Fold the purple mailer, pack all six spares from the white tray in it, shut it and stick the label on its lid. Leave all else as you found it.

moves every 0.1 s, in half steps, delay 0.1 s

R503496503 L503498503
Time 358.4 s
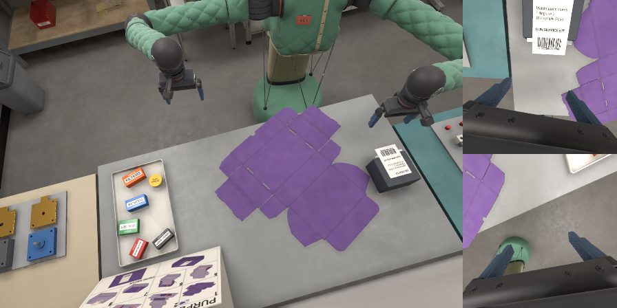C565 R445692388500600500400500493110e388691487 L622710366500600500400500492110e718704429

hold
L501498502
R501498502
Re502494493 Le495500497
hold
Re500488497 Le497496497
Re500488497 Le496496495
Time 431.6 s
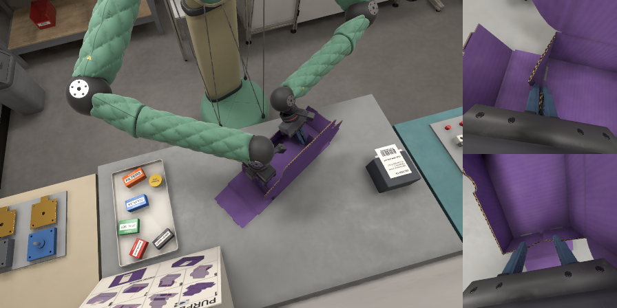C565 R507725325500600499569499427053e389643363 L554739365544583465428509431007e614688480

L505508506517498477500
L505508506513496481520
L504508505508496485500
hold
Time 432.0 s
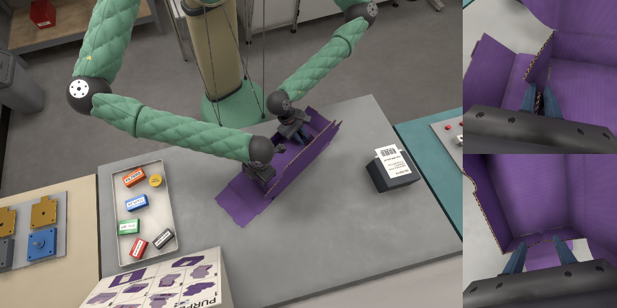C565 R507725325500600499569499427053e389643363 L556739366552581472429523433024e611686475

hold
L499508498499498498500e494496490
L495504497490498506500
L493502495479500516500
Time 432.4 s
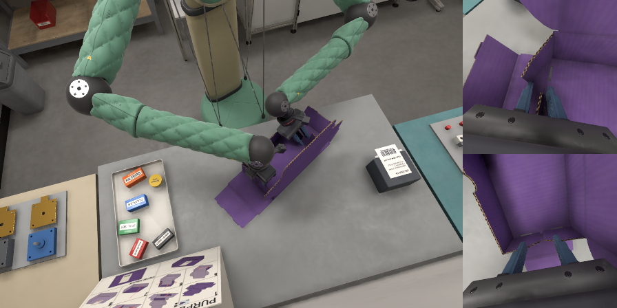C565 R507725325500600499569499427053e389643363 L555739366553580473430524433028e611685474

L492500494474500522500
L493496495473500524477
L496496498482500516500
L498498501491502505500
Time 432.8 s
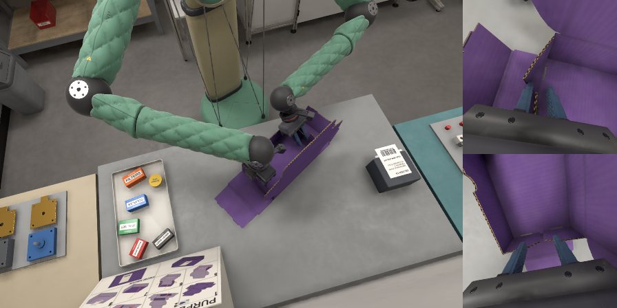C565 R507725325500600499569499427053e389643363 L554738365541583461429502430016e614689480

hold
L501500502497500500497
hold
L501500502499500498504
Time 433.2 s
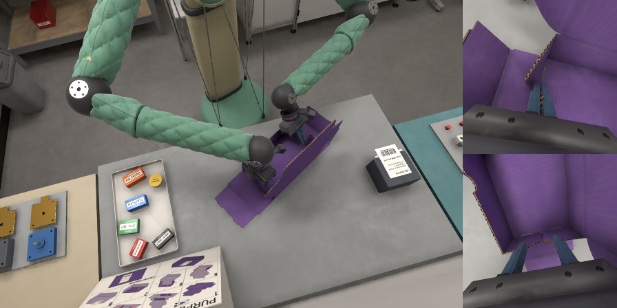C565 R507725325500600499569499427054e389643363 L554738365540582459428500430003e615689482

hold
hold
hold
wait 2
L503500503500500500512
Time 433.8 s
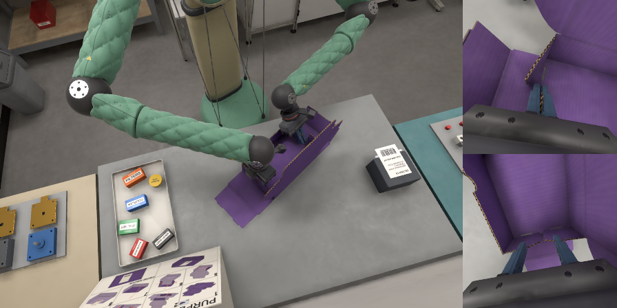C565 R507725325500600499569499427053e389643363 L554738365540582459428500431004e614689482

hold
hold
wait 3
L500484503
L500458503e507484486
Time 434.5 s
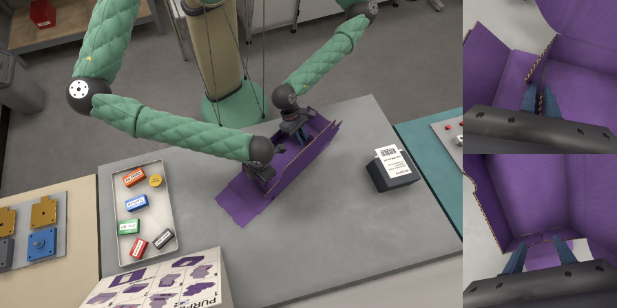C565 R507725325500600499569499427053e389643363 L554738365539582459428500431016e615689482

L500428503499502498500e514472483
L502408506e520466483
L525420510499502498484
L561454516500502500500
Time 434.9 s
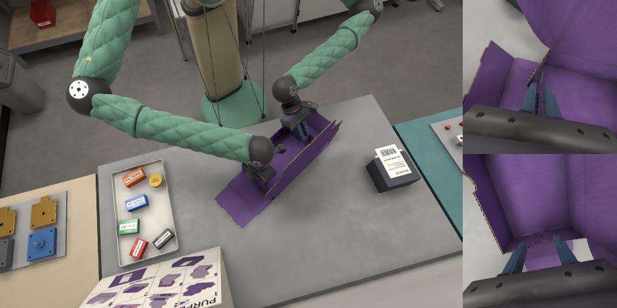C565 R507725325500600499569499427053e389643363 L554726365540582458427500431016e618685481

L574506515
L558552508e518506532
L519564497e492514507
L490534482e477510483
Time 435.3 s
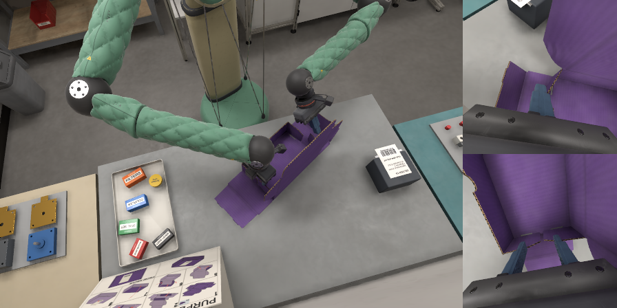C565 R507725325500600499569499427054e389643363 L566726367539582458427500432000e625682487

L468508475e470508468
L458498476e466506464
L459500477e466506464
L464498473
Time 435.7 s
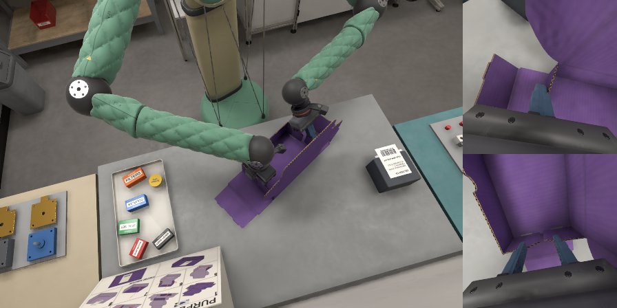C565 R507725325500600499569499427053e389643363 L561730363539582458427500432000e620684483

L471498470
L477496462
L485496458
L493496458
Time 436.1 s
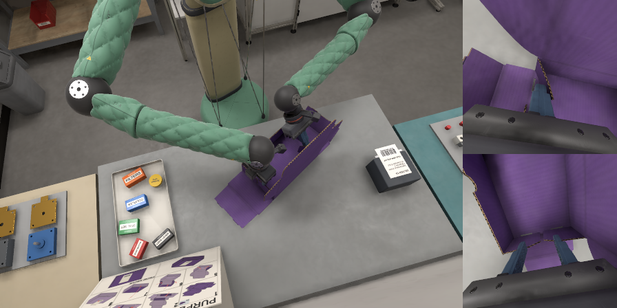C565 R507725325500600499569500427053e389643363 L554731356539582458427500432000e613685476

L500496463e480490467
L505496469e486488475
L507496481
hold
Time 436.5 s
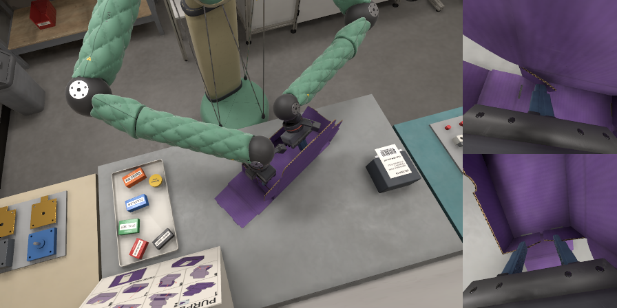C565 R507725325500600499569500427053e389643363 L554730347539582458427500432000e610683470

L500498500
hold
L498488507
L499472517
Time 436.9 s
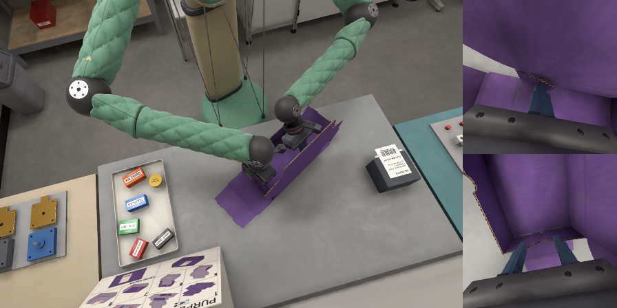C565 R507725325500600499569499427053e389643363 L554730346539582458427500432000e609683470

L498452528
L499440541e522486507
L501440550e526486512
L505452554e526490517
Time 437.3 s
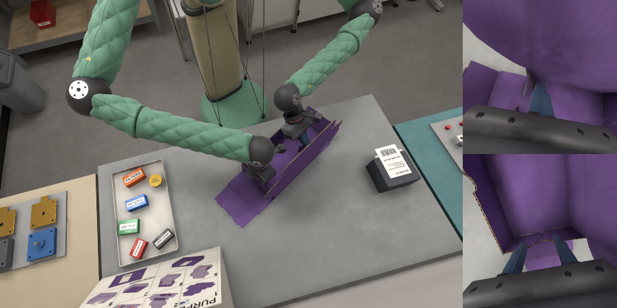C565 R507725325500600499569499427053e389643363 L554720353539582458427500432000e613681472

L505466549
L506476540
L501484526
hold
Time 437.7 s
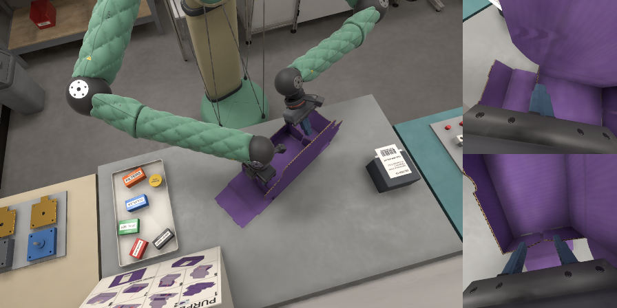C565 R507725325500600499569499427054e389643363 L554714361539582458427500432000e618680476

L501496504
hold
hold
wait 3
L519500525497500508515
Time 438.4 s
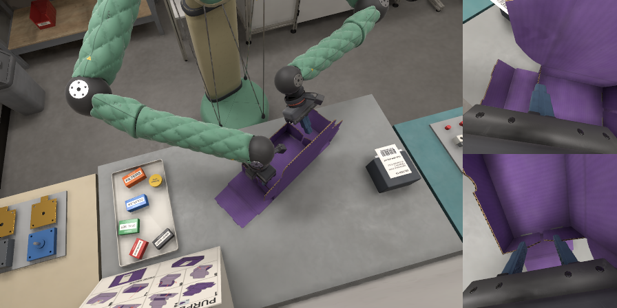C565 R507725325500600499569499427054e389643363 L554714362539582458427500432000e619680477

L540502550496500517500
R500516506 L559504574495502525500e563512599
L566506585495502531500e570506620
L573510590494502532500e570504635
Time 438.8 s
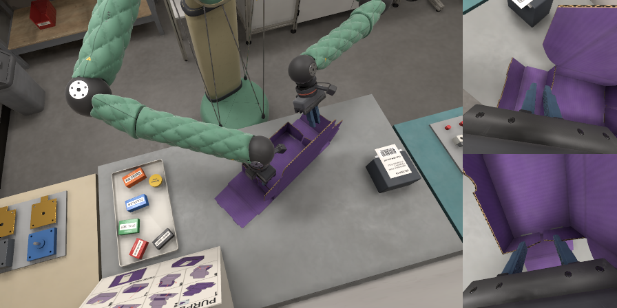C565 R507725325500600499569499427053e389643363 L563714373528585456427489433015e627682489

L571516584493504535500e561502640
L563536570495506536500e546502632
L550552552495506536500e529504613
L521562521497504524500e506514561
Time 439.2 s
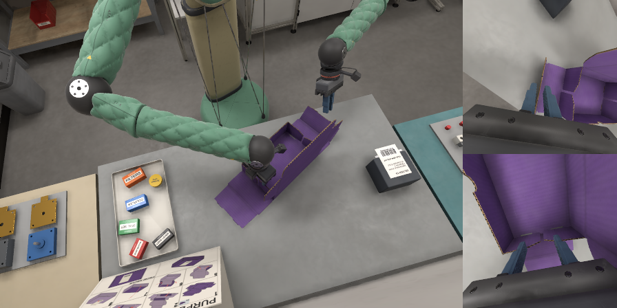C565 R507725325500600499569499427054e389643363 L577720388505587452430468436015e640682518

L493560495498502510500
L477556480
L474550480
L474542480
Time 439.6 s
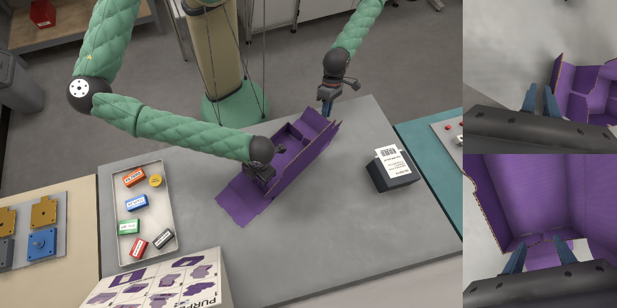C565 R507725325500600499569500427053e389643363 L576733387497587451432462437015e639686526

L480536483
L483518486
L488504489500500500504
L491486492494500505500
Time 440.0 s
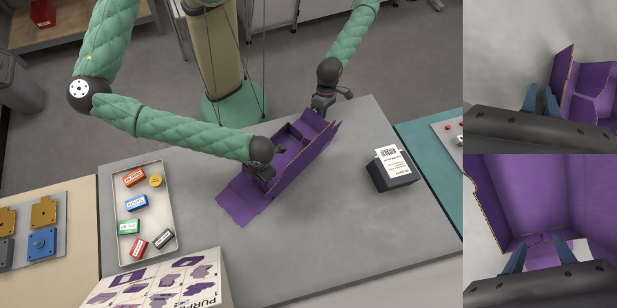C565 R507725325500600499569499427053e389643363 L572739384497587451432462437015e634691522

L493476495489500512512e505498509
L493470495483500517500
L491468492480500520510
L486470491479500521500
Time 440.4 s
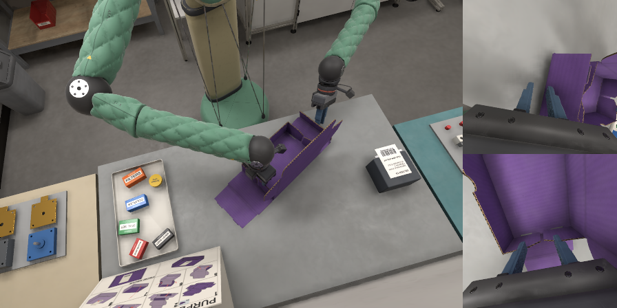C565 R507725325500600499569499427053e389643363 L570735382490582444436451440035e635691524

L483472486477500523506
L476476481477500523500
L475478477480500520503
L471480472483500517500
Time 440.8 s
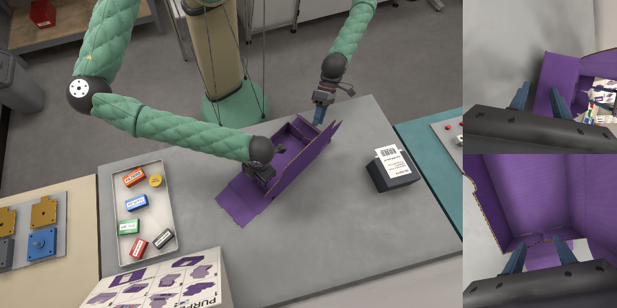C565 R507725325500600499569499427054e389643363 L566730379478570432445434449044e633694530

L468482472486500515500e484514482
L466484474489500509500e481514475
L472482474494498502500e479514470
L479490481496498501500
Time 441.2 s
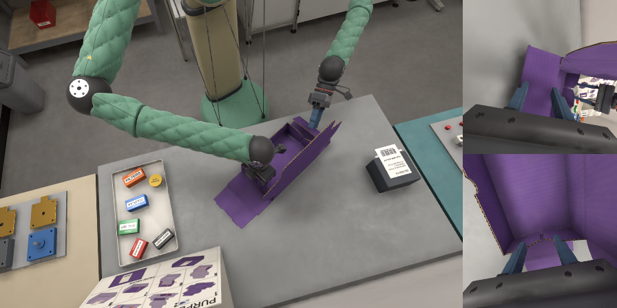C565 R507725325500600499569500427055e389643363 L561726373473562427451425455045e630698528

hold
hold
hold
L498498501
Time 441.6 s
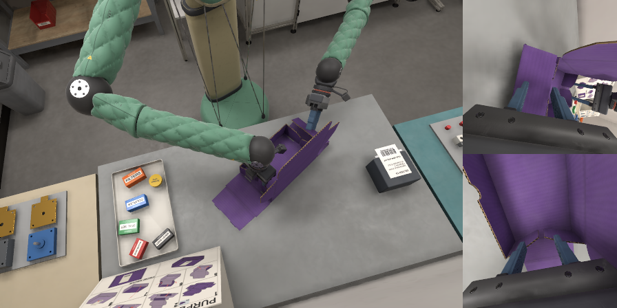C565 R507725325500600500569500428055e390643363 L559725371473562426452425455045e627699526

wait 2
L495494497509502492509
L495490494518502481500
L498492494523502475500
L504500502526500472494
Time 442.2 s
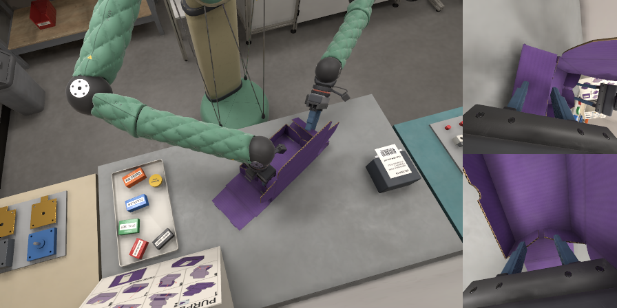C565 R507725325500600500569500427055e389643363 L558724371476567430447431451054e628697521

L508506509526500472500
L512510514528500471484e505470442
L514514517528500471500e504470444
L516514515528500471488e500472445
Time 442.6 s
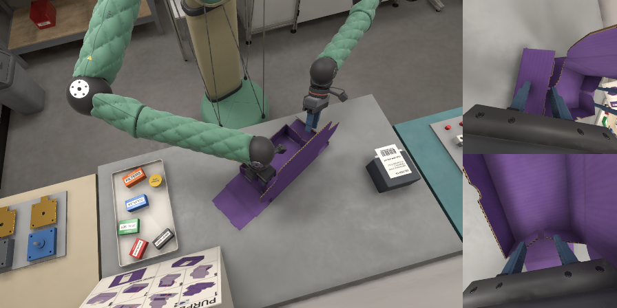C565 R507725325500600500569500427055e389643363 L560726372492582444435453441038e629692510

L514518517528500471500e494478444
L516516515526500472490e492478446
L516514515525500473488e491480450
L513508512521500479491e490482455
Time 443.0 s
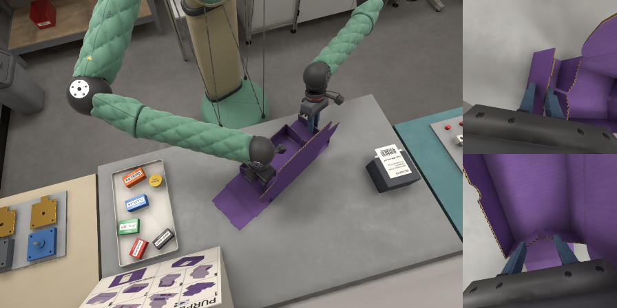C565 R507725325500600500569500427055e389643363 L563730374509591460428479434018e629687500

L512506514512498487493
L509500511505498496495
hold
hold
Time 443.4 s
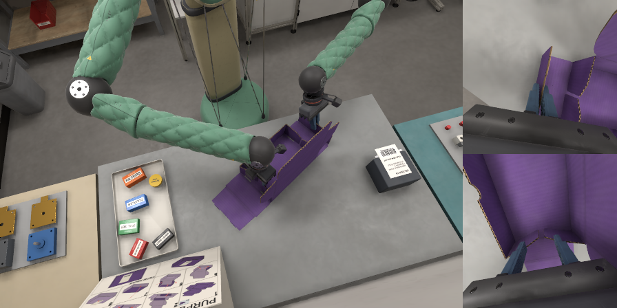C565 R507725325500600500569500427055e389643363 L565731377520593469427493432005e628685496

L498498501
hold
L498498501498502501490
hold
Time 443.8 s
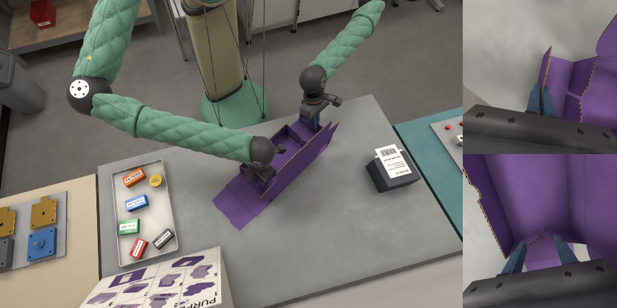C565 R507725325500600500569500427055e389643363 L566731377520593470427494432003e628685496

hold
L494498500508500491500
R500516506 L492496497517500480500
L489496494522500473500
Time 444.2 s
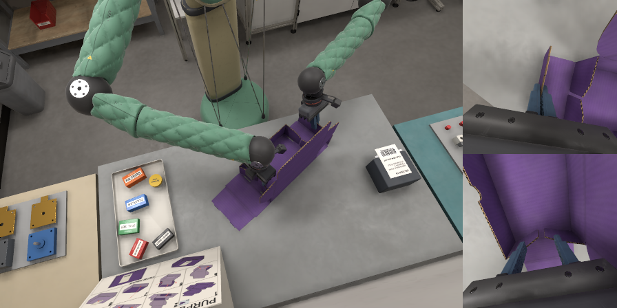C565 R507725325499600500569500427055e389643363 L565731377524594474427501432003e628684494

L489494494522502473500
L488490492523502472500e464474425
L488484492523502472500e461472422
L488482492525502473500e460470423
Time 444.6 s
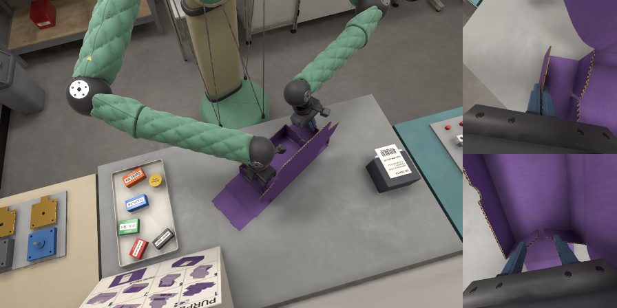C565 R507725325499600500569500427055e389643363 L563730375543590491429528435003e621680479

L486482491523502475500e461458422
L485478489523502475500e466436415
L483474486522502476500e470402402
L483472486517502480500e474392406
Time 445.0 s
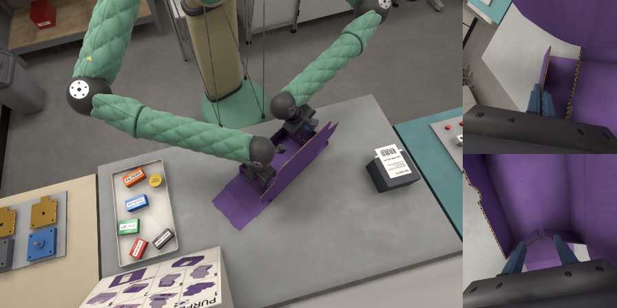C565 R507725325499600500569500427055e389643363 L560726373560580507437552442003e613671463

L484470485511502485500e473398420
L491480492506500492500e479440452
hold
hold
